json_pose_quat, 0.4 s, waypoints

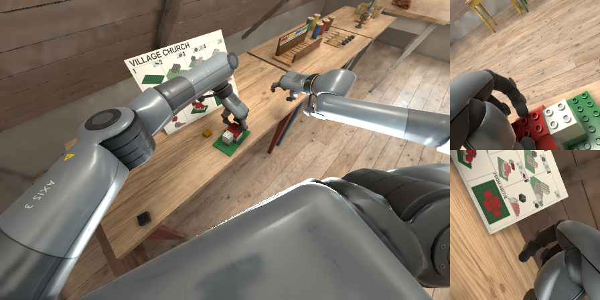R 497 -478 130, 46 -27 -84, 83 47 31, 36, tips 17 10 123, 27 82 125, 6 43 75, -13 41 66. L 462 -240 66, -1 3 -100, 81 59 1, 15, tips 17 -24 108, 26 -66 108, 6 -45 63, -14 -43 57. Camera 110 -29 533, 49 -23 -84, -43 -90 0
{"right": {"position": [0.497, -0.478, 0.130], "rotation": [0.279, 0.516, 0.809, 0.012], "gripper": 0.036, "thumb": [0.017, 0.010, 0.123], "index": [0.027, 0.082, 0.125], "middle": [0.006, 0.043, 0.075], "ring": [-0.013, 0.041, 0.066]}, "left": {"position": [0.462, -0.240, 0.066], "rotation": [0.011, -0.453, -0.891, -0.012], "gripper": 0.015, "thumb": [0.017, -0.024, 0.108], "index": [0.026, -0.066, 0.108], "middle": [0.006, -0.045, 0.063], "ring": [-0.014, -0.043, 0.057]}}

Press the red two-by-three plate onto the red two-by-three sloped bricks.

{"right": {"position": [0.498, -0.479, 0.128], "rotation": [0.278, 0.516, 0.810, 0.011], "thumb": [0.016, 0.010, 0.123], "index": [0.026, 0.082, 0.125], "middle": [0.006, 0.044, 0.075], "ring": [-0.013, 0.040, 0.066]}, "left": {"position": [0.463, -0.240, 0.066], "rotation": [0.013, -0.454, -0.891, -0.012], "gripper": 0.019, "thumb": [0.017, -0.021, 0.108], "index": [0.026, -0.069, 0.108], "ring": [-0.013, -0.042, 0.057]}}
